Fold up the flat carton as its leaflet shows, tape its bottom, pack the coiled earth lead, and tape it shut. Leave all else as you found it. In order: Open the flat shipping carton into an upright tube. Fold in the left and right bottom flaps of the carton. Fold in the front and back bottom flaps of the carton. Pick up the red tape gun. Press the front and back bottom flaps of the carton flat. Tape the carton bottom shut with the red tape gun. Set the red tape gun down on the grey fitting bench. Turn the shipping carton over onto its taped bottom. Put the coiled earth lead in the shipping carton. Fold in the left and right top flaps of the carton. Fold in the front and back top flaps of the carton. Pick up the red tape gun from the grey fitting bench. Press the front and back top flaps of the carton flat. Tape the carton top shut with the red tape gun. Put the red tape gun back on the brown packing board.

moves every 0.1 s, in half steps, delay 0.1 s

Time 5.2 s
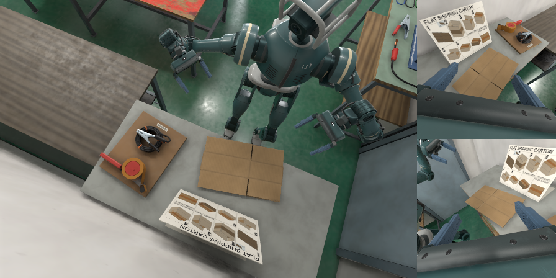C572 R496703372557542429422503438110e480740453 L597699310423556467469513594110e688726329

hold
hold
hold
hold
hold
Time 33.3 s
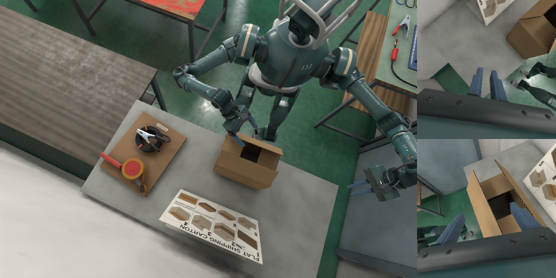C572 R550717320561567457442500418092e477720393 L639702262458589479476511596016e691698327

L536474471479494490500
L519484483486496495500
hold
hold
hold
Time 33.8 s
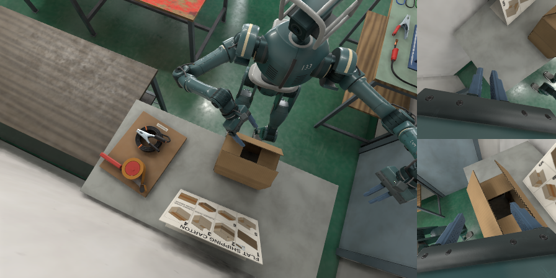C572 R550717320561567457442500418092e477720393 L647696255466586462473530592016e693695329

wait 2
B501498498
B503495494
B505492490
B507488485
B509485481
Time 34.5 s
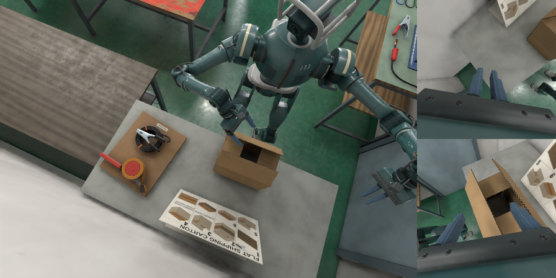C572 R547717320560567457442500419092e475720395 L644696255465586462474529592016e690695327

B511482478
B512478474
B514475470
B516473467
B517471465
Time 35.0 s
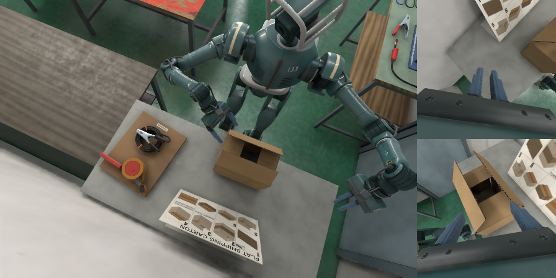C572 R525717323556567451434500425092e461720404 L615697249462586466483529594016e669695317

B517469462
B519466459
B520464457
B521463455
B521462453
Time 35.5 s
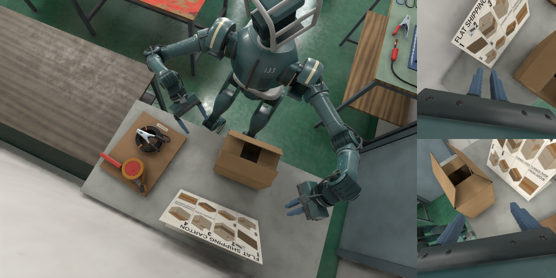C572 R491717332548567443424500435092e439720422 L569697245457586472497529596016e632695304

B521461452
B521460452
B522460452
B522460452
B522461453
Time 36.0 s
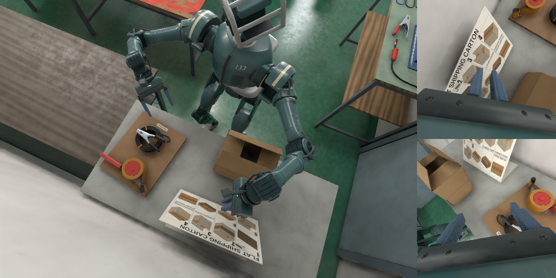C572 R456717348538567436414500449092e418720447 L519697249453586479512529595016e586695297

B521462454
B521462454
B520463456
B520465458
B519467460
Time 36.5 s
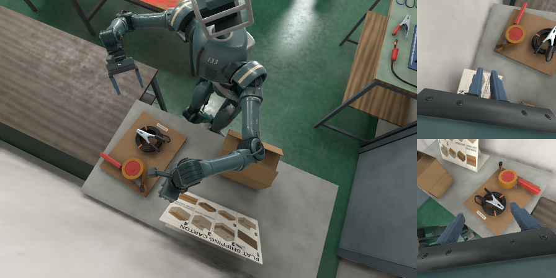C572 R417717374525567430406500466092e401720475 L460697265450586489530529591016e540695298

B517470462
R500500500 B516472465
B515475469
B513477473
B511480476
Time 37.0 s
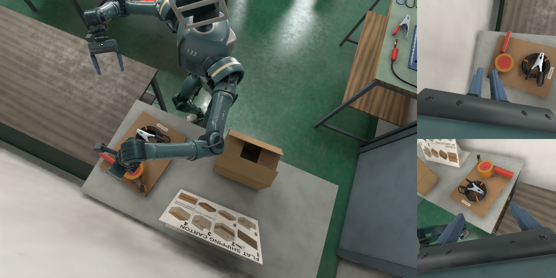C572 R394717396515567427402500480092e392720499 L421696283449586496543529586016e505695304

B509484480
B508487483
B506490487
B504493492
hold
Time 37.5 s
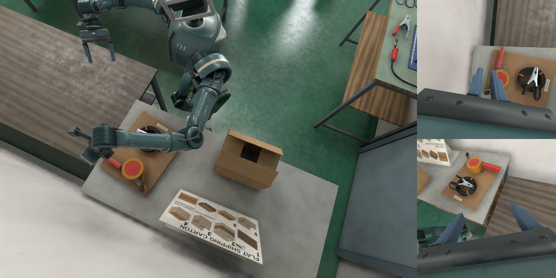C572 R383717410510567426401500487092e388720513 L402697294449586499549529582016e487695310

hold
hold
hold
hold
L500520500502500498540
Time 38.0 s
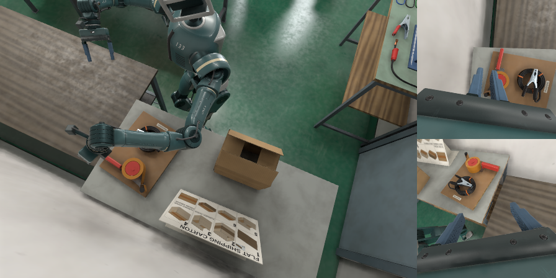C572 R382717410510567426401500487092e388720514 L401697295449586500549529582016e486695310

L502546500504500494500
L502576500507500491500
L504596500509500489500
L504588500509500491500
L502568500507500493500
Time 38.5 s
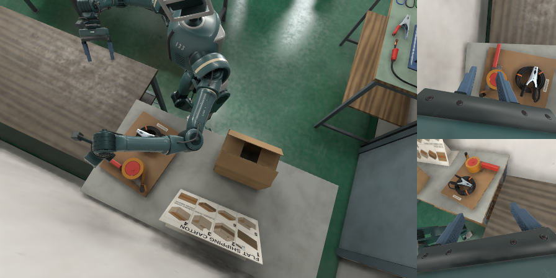C572 R382717411510567426401500487092e388720514 L401712295455589504551522583045e488702309

L502560502507500493500
L502560502507500493500
L502560500505500492500
L502558500504500494500
L502558502506500494500
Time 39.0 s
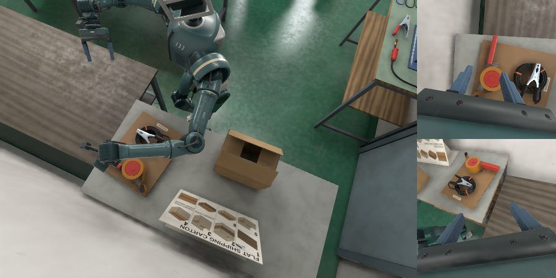C572 R382717411510567426401500487092e388720514 L401727295460591509552514584056e489708309

L502562502507500493500
L502580500507500491500
L504596500509500489500
L504584502509500491500
L502556500504500494500
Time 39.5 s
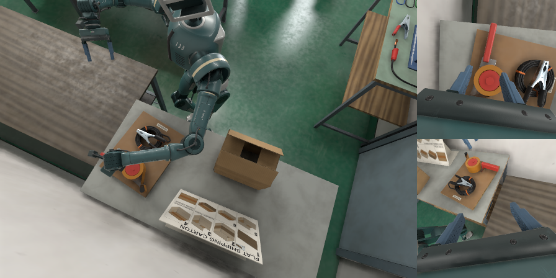C572 R382717411510567426401500487092e388720514 L402750296468594516553504585056e489715309

L502526500502500496500
L500508500
hold
hold
L487516507
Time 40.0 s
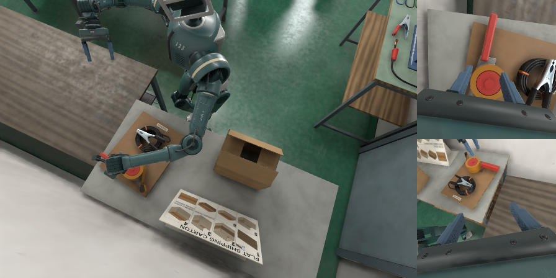C572 R382717411510567426401500487092e388720514 L402757296471594518553500585056e488718310

L473538514
L458562521
L448572524
L454572522
L469560518
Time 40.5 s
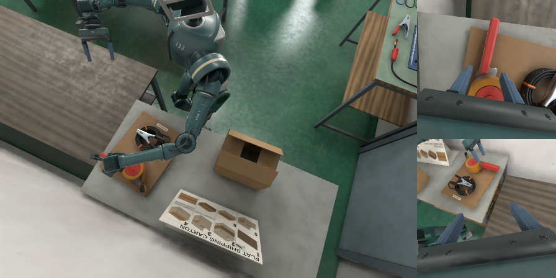C572 R382717411509567426401500487092e388720514 L394769300472594519553499585056e480722314

L479554512
L485546509
L489536507
L492526505
L496512502
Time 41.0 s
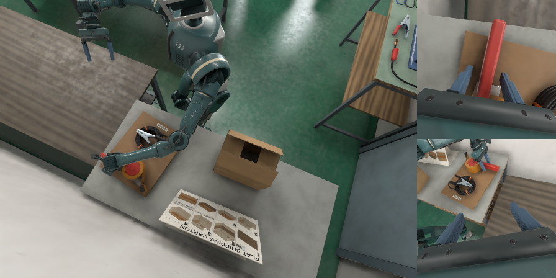C572 R382717411510567426401500487092e388720514 L388782303472594518553499585056e474728318

hold
L500500500
hold
R500500500500500500516 L500500500500500502460
L500500500500500502460
L500500500500498500460
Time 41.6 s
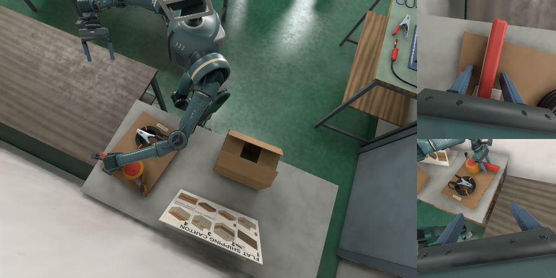C572 R382717411510567426401500487097e388720514 L387785304471594518553500585052e474728319

L500500500500500500460
L500500500500500500466
hold
hold
hold
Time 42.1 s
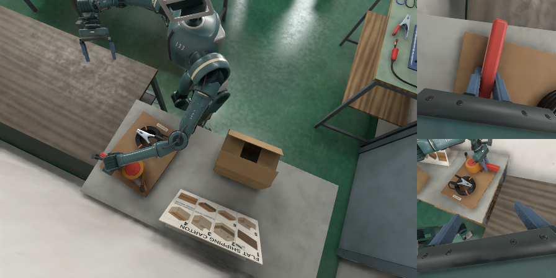C572 R382717411510567426401500487108e388720514 L387785304471594518552500585022e474728319

L500496500
R500500498 L500480500
R500500496 L500456500
R502498494 L498420502500500500500
R502498494 L491394509500502502500
R502500496500498500500 L474388524503506512500
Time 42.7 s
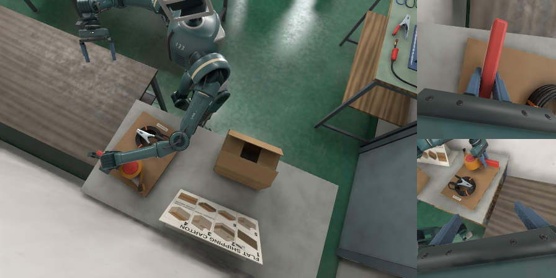C572 R382717409510567426401500487108e388720513 L386773304469593518552501585022e475725317

R502500496 L456394543508510525500
L437402561511514535500
L426406574513516543500
L423408582512518547500
L429406581512516547500
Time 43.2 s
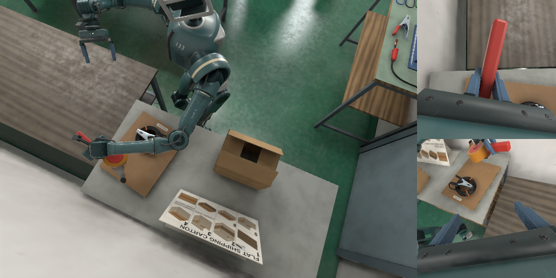C572 R382717409510567427401500486108e387720512 L371745319445577531560511579022e473720316

L438398579514514545500
L448392576516514545500
L460384577516512545500
L468382574517510543500
L478376571519510544500
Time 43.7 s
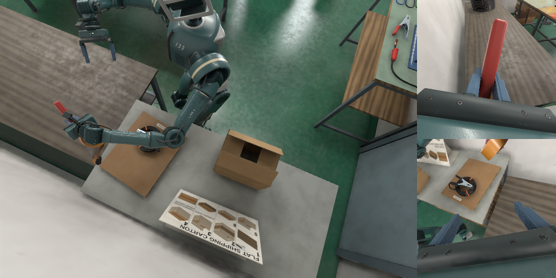C572 R382717409510567427401500486108e387720512 L357720338424546547562526574022e468723320

L489372567521510544500
L499370562521508544500
L507368559523508542500
L516370553523508540500
L524368550525506540500
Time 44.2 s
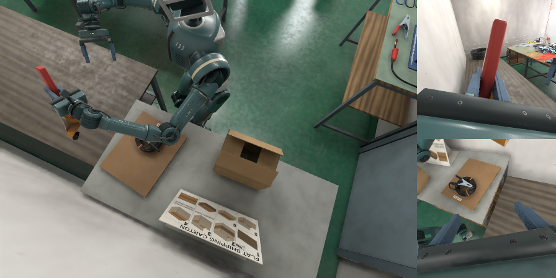C572 R383717409510567427401500486108e387720512 L356682357419497559554536576022e463725325

L534368547527506540500
L545370542529508538500
L553372538529508538500
L560372533531508539500
L568376529533510535500
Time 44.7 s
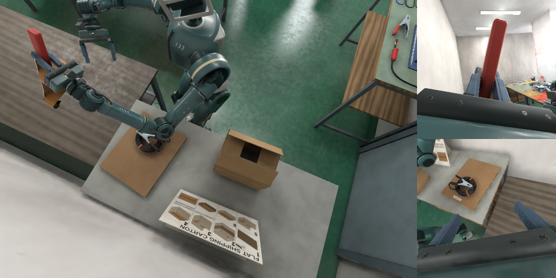C572 R382717409510567427401500486108e387720512 L367647368432454557546534582022e456727331

L576378526536512533500
L584384523536512533500
L589390519538514531500
L595398518540520527500
L595406518542522523500
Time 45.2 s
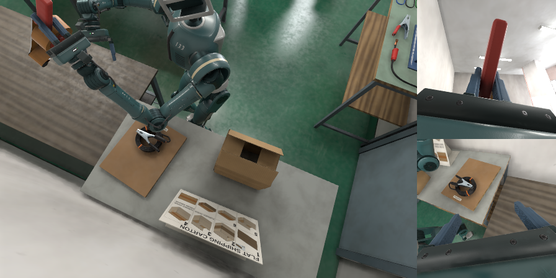C572 R382717409510567427401500486108e387720512 L389616374458420542549519585022e448726341

L587418515545522518500
L569438512544522507500
L536468505543516489500
L498500498538508473500
L464528497527500460500
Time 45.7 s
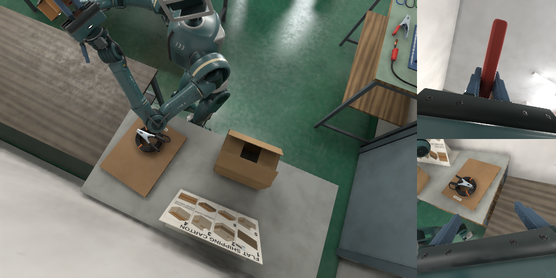C572 R383717409510567426401500486108e387720512 L406600378466407514563488577022e450713335

L444548504518496451500
L437564507510494447500
L439574511504492444500
L446580518496492446500
L454586524490494447500
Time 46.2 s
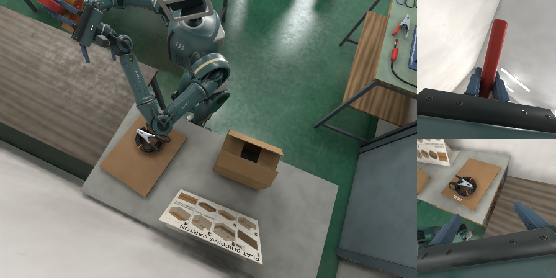C572 R383717409510567426401500486108e387720512 L391617380426432502544454577022e458701326

L462588529486498451500
L470582530486500455500
L480560522489500465500
L487538515492500477500
L493518507497500490500
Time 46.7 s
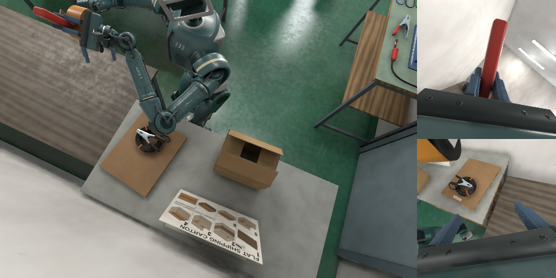C572 R382717409510567426401500486108e387720512 L383637387406467507523452585022e462692324

hold
L500498500504500498500
hold
hold
R500500500 B500500501
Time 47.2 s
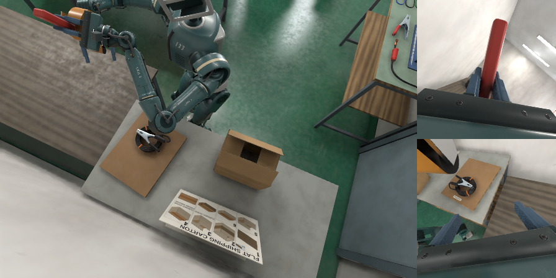C572 R383717409510567426401500486108e387720512 L382639388405471507521452585022e462691324

B499502506
B498504517
B497507530
B496509541
L502500498 B494511551
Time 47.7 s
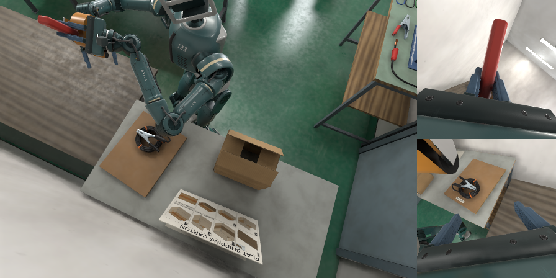C572 R386717400515567427402500480108e385720505 L387639379404470501516452586022e469691321

B493513559
B492515566
B492516573
B491516575
B491516576
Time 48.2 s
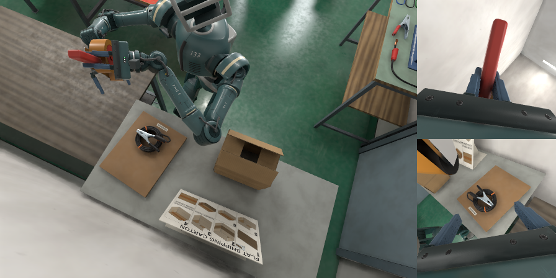C572 R407717370532567433410500457108e380720473 L413639349407470477494451587022e504691314

B491516575
B492515573
B492514568
B493513561
B494512553
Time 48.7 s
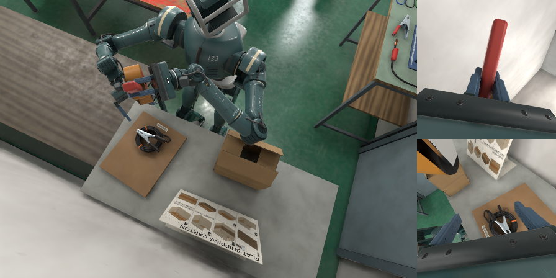C572 R438717343549567445425500434108e384720435 L449639326417470453471452582022e547691316

B495510543
B497507531
B498504519
B499502509
B501502508
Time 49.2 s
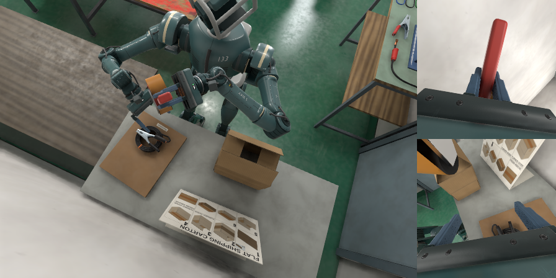C572 R454717334556567451434500425108e390720416 L468639318423470443461452578022e570691322

B502503516
B503506529
B504509541
B506512551
B507514560
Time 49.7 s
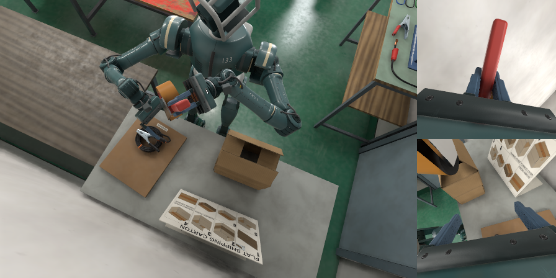C572 R467717326561567457442500419108e394720403 L482639311429470436453452574022e580691325

B507515568
B507516573
B508516575
B508517576
B508517575
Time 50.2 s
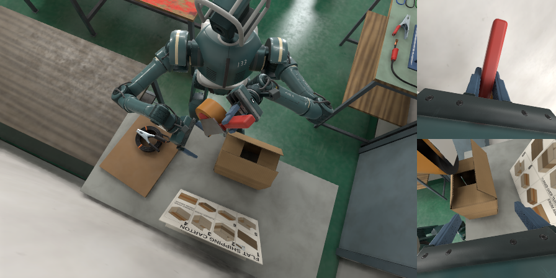C572 R499717310569567473463500407108e412720365 L518639300447470421437452561022e613691337

B507516573
B507515569
B506514562
B506512553
B505509543
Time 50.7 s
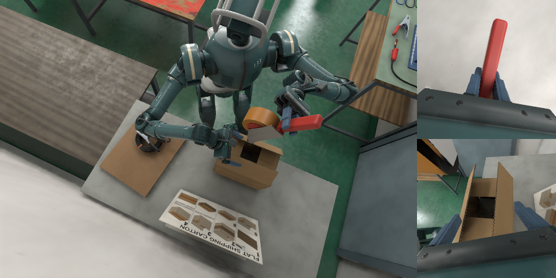C572 R543717303574567493491500400108e441720333 L563639298471470409422452540022e641691359

B504507533
B502505521
B501502509
hold
hold
